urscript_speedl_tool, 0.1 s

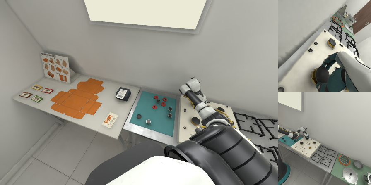R 484 657 458, -1 100 0, 95 1 -32, 44, tips 15 17 124, 24 75 125, 6 76 125, -10 42 56, -22 42 51. Base. Head -26 49. Camera 760, 0 75 66, 100 0 0

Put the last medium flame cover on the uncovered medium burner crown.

speedl(in_tool([-0.001, 0.003, 0.009, -0.11, -0.05, 0.00]), a=5)
rq_move(179)
set_thumb([0.000, 0.000, 0.000])
set_index([0.000, 0.000, 0.000])
set_middle([0.000, 0.000, 0.000])
set_ring([0.000, 0.000, 0.000])
set_little([0.000, 0.000, 0.000])
set_base([0.000, 0.000, 0.00])
set_head([0.00, 0.00])
